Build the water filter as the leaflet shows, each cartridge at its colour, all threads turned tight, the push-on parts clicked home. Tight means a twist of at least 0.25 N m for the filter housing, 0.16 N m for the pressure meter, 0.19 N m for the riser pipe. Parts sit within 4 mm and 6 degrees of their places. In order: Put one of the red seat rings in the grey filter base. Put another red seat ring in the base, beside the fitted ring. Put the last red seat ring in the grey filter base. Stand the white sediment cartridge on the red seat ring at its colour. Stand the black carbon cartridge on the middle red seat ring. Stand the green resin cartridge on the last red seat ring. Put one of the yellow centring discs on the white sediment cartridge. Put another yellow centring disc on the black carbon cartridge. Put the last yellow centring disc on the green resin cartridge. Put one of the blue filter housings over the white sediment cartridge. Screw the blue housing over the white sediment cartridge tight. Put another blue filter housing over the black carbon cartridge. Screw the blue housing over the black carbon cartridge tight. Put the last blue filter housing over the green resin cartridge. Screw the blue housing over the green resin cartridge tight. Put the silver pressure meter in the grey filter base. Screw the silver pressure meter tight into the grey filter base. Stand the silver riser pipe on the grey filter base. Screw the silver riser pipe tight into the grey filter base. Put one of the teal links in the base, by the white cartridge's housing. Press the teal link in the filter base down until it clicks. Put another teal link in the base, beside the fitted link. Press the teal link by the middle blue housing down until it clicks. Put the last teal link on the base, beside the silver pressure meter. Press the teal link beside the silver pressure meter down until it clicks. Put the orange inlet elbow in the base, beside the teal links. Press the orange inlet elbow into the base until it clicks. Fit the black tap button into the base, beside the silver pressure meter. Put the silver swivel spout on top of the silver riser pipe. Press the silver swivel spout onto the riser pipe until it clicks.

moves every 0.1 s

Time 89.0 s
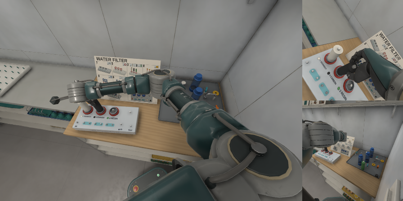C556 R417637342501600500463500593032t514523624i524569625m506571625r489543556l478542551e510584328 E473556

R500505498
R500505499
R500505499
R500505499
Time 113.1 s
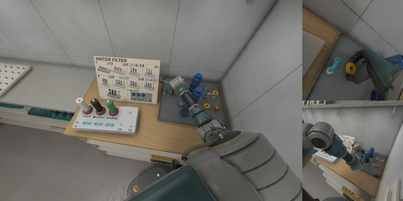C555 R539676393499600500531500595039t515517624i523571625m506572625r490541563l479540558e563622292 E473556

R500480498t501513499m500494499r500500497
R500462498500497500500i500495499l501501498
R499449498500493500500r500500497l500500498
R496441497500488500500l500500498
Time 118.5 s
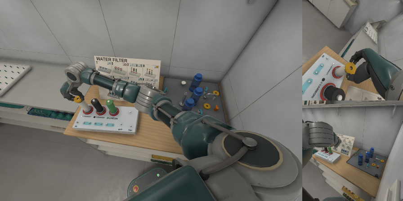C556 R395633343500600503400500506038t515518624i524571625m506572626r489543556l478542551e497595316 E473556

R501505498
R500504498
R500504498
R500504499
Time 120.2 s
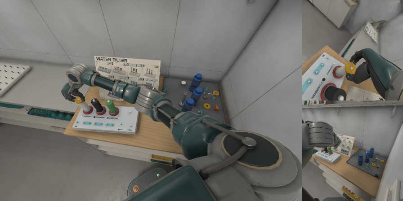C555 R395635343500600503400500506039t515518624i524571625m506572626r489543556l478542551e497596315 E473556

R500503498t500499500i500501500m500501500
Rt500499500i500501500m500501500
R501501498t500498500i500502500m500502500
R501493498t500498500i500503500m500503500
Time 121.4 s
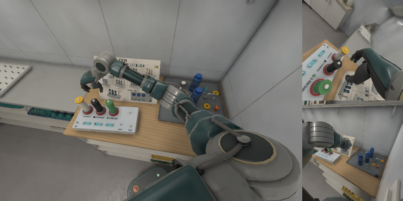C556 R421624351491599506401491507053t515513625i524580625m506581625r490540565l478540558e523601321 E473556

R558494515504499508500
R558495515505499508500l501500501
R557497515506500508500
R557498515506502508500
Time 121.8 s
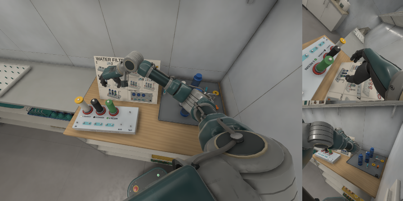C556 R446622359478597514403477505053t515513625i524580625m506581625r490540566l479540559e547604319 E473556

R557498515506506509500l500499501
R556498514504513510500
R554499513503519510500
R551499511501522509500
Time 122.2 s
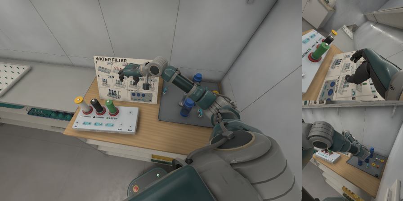C556 R468621366469592524410464522053t515513625i524580625m506581625r490540566l478539560e569605309 E473556

R547499509500523509500
R543499506499524509500
R541499504498524509500
R539499503498524508500
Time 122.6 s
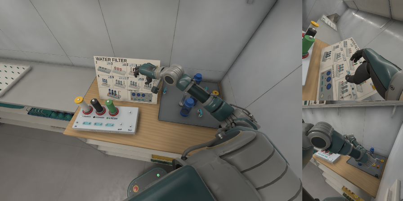C555 R486621370467589533427454551053t515513625i524580625m506581625r490540566l478539560e583607296 E473556

R537499502497523508500
R536500501497523507500
R536499501496523507500
R536500500496524507500
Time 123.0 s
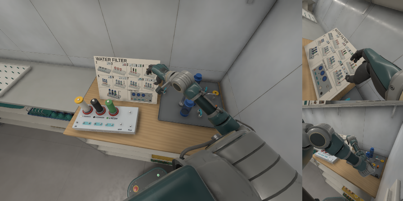C555 R499620371469587538448451570053t515513625i524580625m506581625r490540566l478539560e584614282 E473556

R536499499495524507500
R536500497495524507500
R535499496495524506500
R535500495494524506500
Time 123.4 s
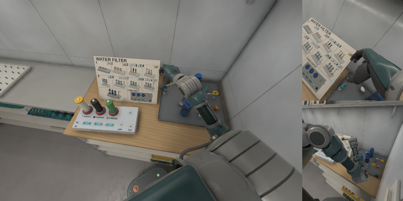C555 R516620371474587542483453587053t515513625i524580625m506581625r490540566l478539560e578623270 E473556

R535499495494524506500
R536500494494524506500
R536500493493524505500
R537500493493524505500
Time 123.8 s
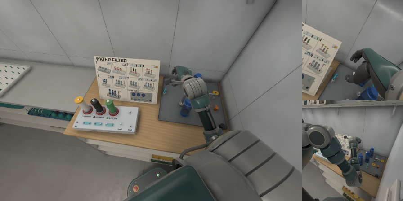C555 R531620370480589542516461591053t515513625i524580625m506581625r490540566l478539560e570628263 E473556

R538499494493524505500
R540500493492524504500
R542501493491525504500
R546502493490525503500
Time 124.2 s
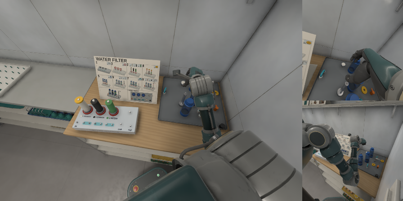C555 R546620368487591538543470585053t515513625i524580625m506581625r490540566l478539560e564631263 E473556

R549503493490524502500
R553505492489520500500
R555508492489516499500
R556511492489509497500
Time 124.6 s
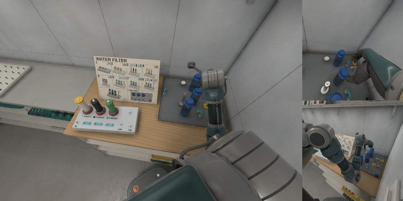C555 R571623365497596526568483572053t515513625i524580625m506581625r490540566l478539560e565630267 E473556

R554515492489504496500e525489498
R552521492489501497500
R546528493490500498500
R532538495491500499500
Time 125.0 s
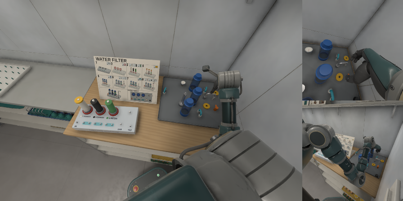C555 R591633362500599511568491573053t515513625i524580625m506581625r490540566l478539560e573626265 E473556

R518545498492500499500
R507552499493500500500
R502556500495500500500
R499558499496500500500e491505493
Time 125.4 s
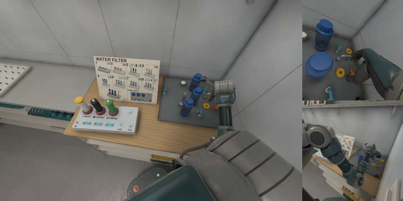C555 R594654362500600502568498573053t515513625i524580625m506581625r490540566l478539560e572627262 E473556

R499553499497500500500e493504495
R499542499
R499528499
R499513499
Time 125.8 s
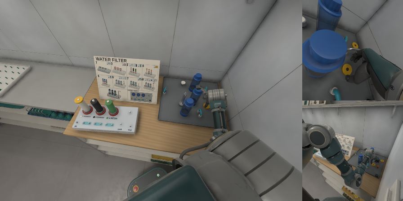C555 R594669361500600500568500573053t515513625i524580625m506581625r490540566l478539560e569629261 E473556

hold
hold
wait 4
R499504499
R499508498
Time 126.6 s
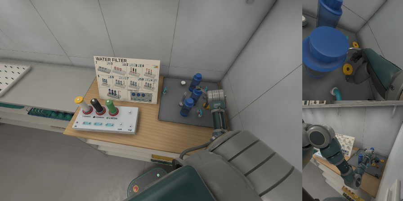C555 R594670361500600500568500573053t515513625i524580625m506581625r490540566l478539560e569629260 E473556

R499512498500500501500
R500512498
R500512499
R499510499
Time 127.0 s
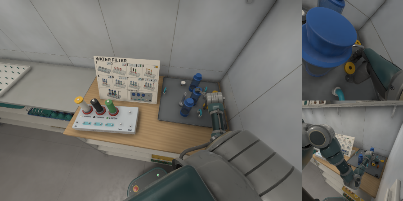C555 R594675361499600500568501573053t515513625i524580625m506581625r490540566l478539560e568629260 E473556

R499506500
R499502499
hold
hold
Rt501506500i500494500m500495500
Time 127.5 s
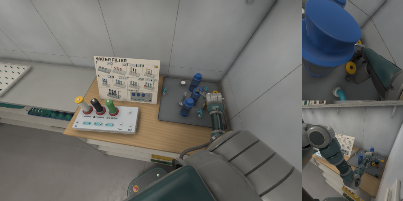C555 R594676361499600500568501573053t514512624i524580625m506581625r490540566l478539560e567630260 E473556

R500501499500500500500t501511500i500489500m500489500
Rt501512500i500489500m500489500
Rt500510500i500495500m500496500
Rt500502500i499500500m500501500
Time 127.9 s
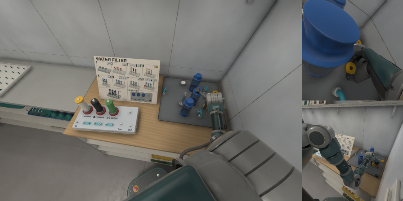C555 R594676361499600500568501573040t515518625i524572626m506573625r490540566l478539560e568629261 E473556

R499502499t500506498i499498499m500499499r500500499l501500499
Rt501510498i499495499m500495499r500500497l501500497
R499500499t501512498
R499492499t501512498i500494499m500494499r500500497l501501497
R499481498500500499500i499493499r500500497l501501497
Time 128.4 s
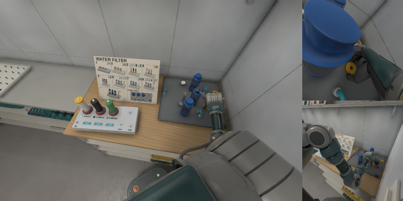C555 R594676361499600500568501573039t515519624i524572625m506573625r490540563l479539557e567630260 E473556

R499463499
R498451499i499493499m500494498r500501497l500500498
R494442500r500501497l500500498e513493509
R489441500500500500500e512493514
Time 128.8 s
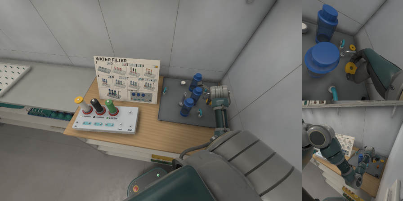C555 R594661361500600500568500573038t515519624i524571625m506573625r490541560l479540554e571628262 E473556

R481442502r500501497l500501498e508493519
R473446503e503495524
R463452505e498496528
R456459506e493497530
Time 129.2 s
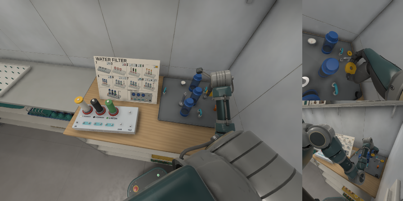C555 R585639362500600501568500573038t515519624i524571625m506572625r490542557l478541552e572626270 E473556

R449468507500496500500r500502499l500501499e490497529
R444475507500492500500e488498526
R442483507500489501500e487499523
R441489507500487501500
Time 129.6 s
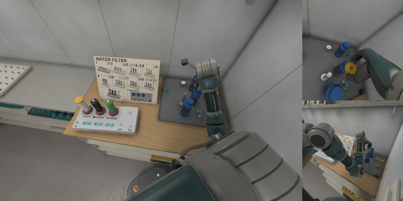C555 R562626365500600501561499579038t515519624i524571625m506572625r490543556l478542551e567625280 E473556

R440495507499485500500
R439498507500484500500
R439499506500483501500
R439500504500482501500
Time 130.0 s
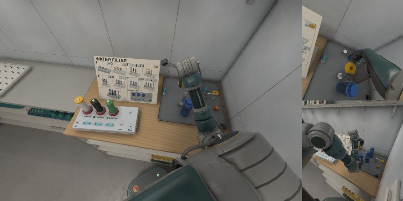C555 R541625368500600500545500589038t515519624i524571625m506572625r490543556l478542551e560626287 E473556

R439500502500482500500
R439501500500482500500
R439501498500481501500
R439501496500481501500
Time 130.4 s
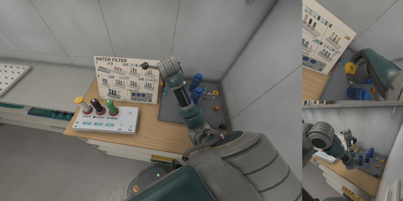C555 R514625369500600500518500598038t515519624i524571625m506572625r490543556l478542551e551626292 E473556

R440500494500481501500
R440500492500481501500e479498510
R440501490500482500500e478497509
R440501488500483500500e476497508
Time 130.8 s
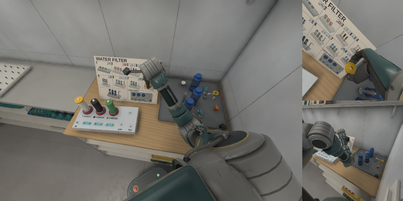C555 R490626366500600500492500600038t515519624i524571625m506572625r490543556l478542551e542625296 E473556

R440500486500484501500
R441500483500485501500
R441500481500486501500e476495508
R442500480500488500500e481491514
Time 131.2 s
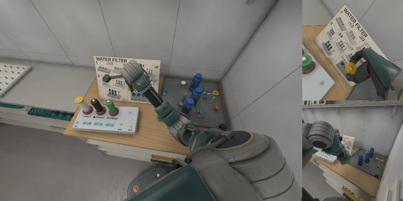C555 R469626360500600500473500596038t515519624i524571625m506572625r490543556l478542551e531624298 E473556

R443500480500491500500e484486520
R442501480500494501500e482482523
R442501479e479478525
R443501479e474475524
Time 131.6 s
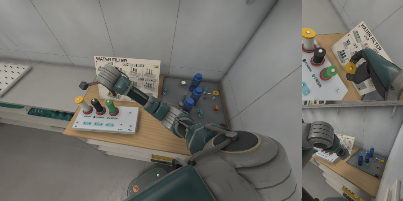C555 R446627353500600500462500593038t515519624i524571625m506572625r490543556l478542551e523617307 E473556

R443501479e469474521
R445501481e463479510
R455501483e465487499
R466502487e472494494
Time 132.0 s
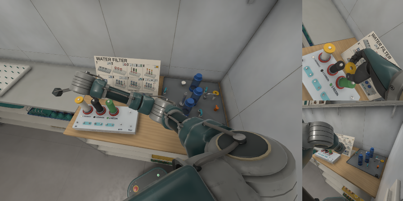C556 R422627344500600499462501593038t515519624i524571625m506572625r490543556l478542551e510609311 E473556

R482507492
R493510496
R500508499
hold
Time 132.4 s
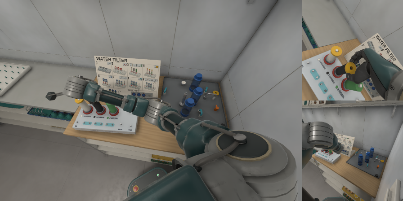C555 R417630342499600499462501593038t515519624i524571625m506572625r490543556l478542551e506609309 E473556

hold
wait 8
R499500499
R498501499501500500500
R497501500
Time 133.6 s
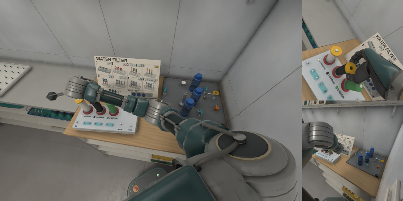C555 R417631342499600500462500593038t515519624i524571625m506572625r490543556l478542551e506609309 E473556

R497501500
R497502500
R498503499
R499504498
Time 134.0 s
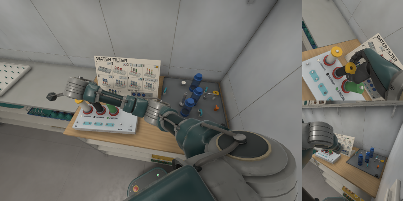C555 R416632343499600500462500593038t515519624i524571625m506572625r490543556l478542551e506609309 E473556

R500505498
R500505499
R500505499
R500505499
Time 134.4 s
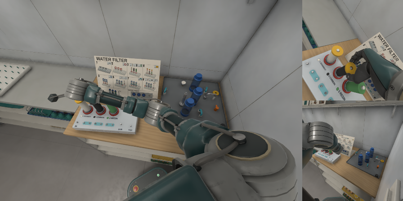C555 R416634343499600500462500593038t515519624i524571625m506572625r490543556l478542551e506610309 E473556

R500505498
R500504499
R500504499
R500504499
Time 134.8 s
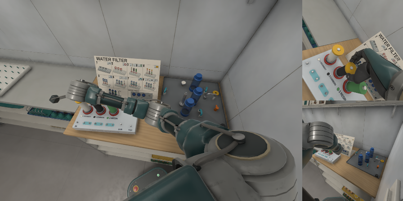C555 R416635343499600500462500593038t515518624i524571625m506572625r490543556l478542551e506610308 E473556

hold
R500499499
hold
hold
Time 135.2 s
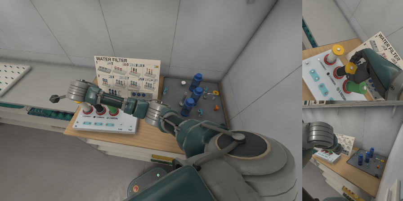C555 R416635343499600500462500593038t515518624i524571625m506572625r490543556l478542551e506610308 E473556

R499500498
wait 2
Rt500506499i500497499m500497499
Rt500499500i500499500m500499500
Ri500501500m500501500
R500499498t500499500i500502500m500502500
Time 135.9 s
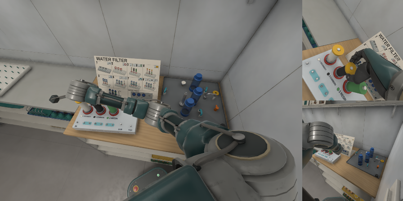C555 R416635343499600500462500593041t515516624i524572625m506573625r490543556l478542551e506610308 E473556

R501494498t500499500i500503500m500503500
R503487499t500497500i500503500m500503500
R512482499t500495500i500508500m500506500r500498504l500499503
R524483499t500497500
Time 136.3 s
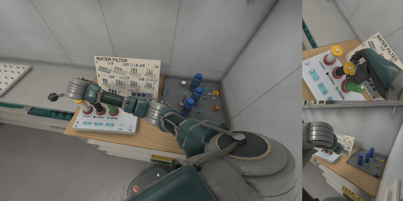C555 R418631343499600500462500593048t515514624i524576625m506577625r490543556l478542551e507610309 E473556

R539491499500501500500r500498507l501498506
R548498499500502500500r500500504l501499503
R553505500500505499500r500500504l500500503
R553507502500509499500l500500502e542510498
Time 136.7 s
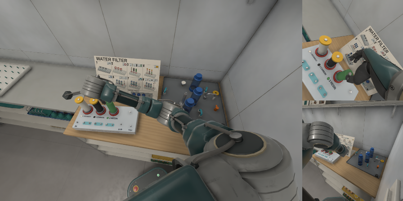C555 R435630343499600500465499594053t514512624i524581625m506581625r490541563l478540556e521614310 E473556

R553509505500513499500r500500502e540508497
R552509507500514499500r500500502e539506495
R551509510500514499500l501500501e538505494
R551509513500512499500r500499501
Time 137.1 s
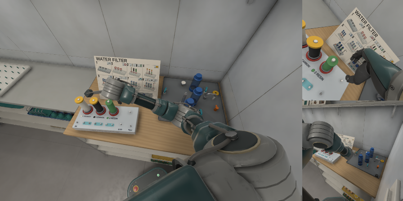C555 R457633347500600500483499599053t515512624i524581625m506581625r490541565l478540558e537617308 E473556

R551509517500509499500r500499501
R549508519500505499500l500499501
R547508520
R543508519500501500500
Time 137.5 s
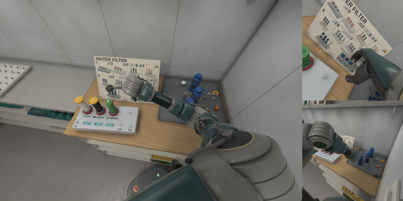C555 R476637355500600500491500600053t515512624i524581625m506581625r490540566l479539559e554616306 E473556

R533508514
R521506509e521493498
R509503503
R502501500
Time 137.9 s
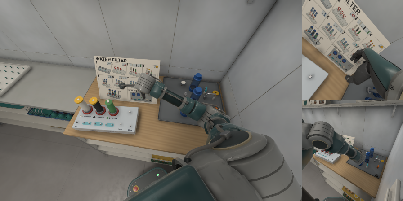C555 R486640360500600500492500600053t514512624i524581625m506581625r490540566l479539560e563614304 E473556

hold
hold
hold
Re497504496
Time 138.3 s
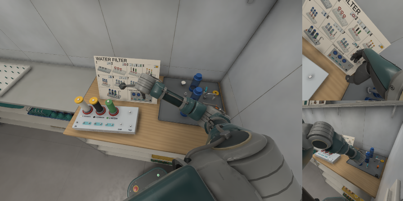C555 R486640360500600500492500600053t515512624i524581625m506581625r490540566l479539560e563614304 E473556

Re491512489
Re484519482
Re481522479
Re482518481
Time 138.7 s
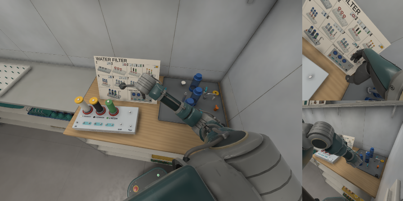C555 R486640360500600500492500600053t515512624i524581625m506581625r490540566l479539560e558620298 E473556

hold
hold
hold
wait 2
R500490499
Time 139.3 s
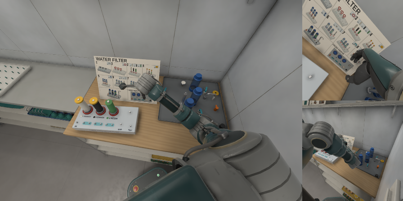C555 R486640360500600500492500600053t515512624i524581625m506581625r490540566l479539560e555623296 E473556

R502480500
R510470504
R520468508
R534471516500501499500
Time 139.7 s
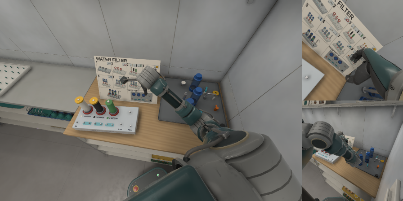C555 R490630362500600500492500600053t515512624i524581625m506581625r490540566l479539560e557620299 E473556

R545480521500503499500
R551489524500506499500
R552496524500507499500
R552501524500508499500
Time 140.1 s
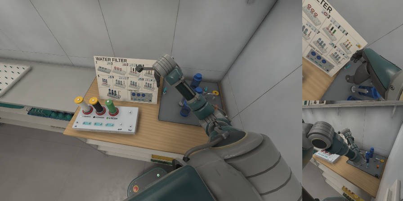C555 R509625371501600500499500600053t515512624i524581625m506581625r490540566l479539560e566615300 E473556

R552503524501509498500
R552505524501511498500
R553506523500511498500
R554507520500512498500
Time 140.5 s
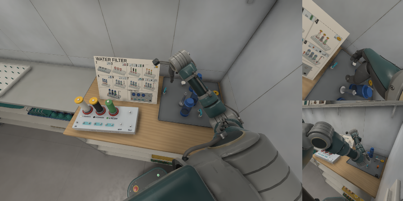C555 R530627382503600500513500599053t515512624i524581625m506581625r490540566l479539560e574612298 E473556

R554507517500512498500
R555507514500512498500
R556507512500511498500
R557507508500511498500e518491492
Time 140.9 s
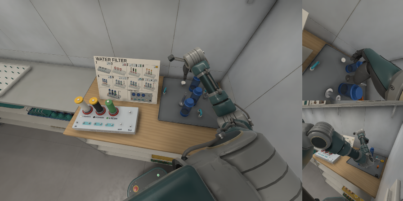C556 R553631389505600498528500596053t515512624i524581625m506581625r490540566l479539560e580609296 E473556

R557507505500510498500e518491492
R557507503500510498500e517491491
R556508500500509498500
R555508499500508498500
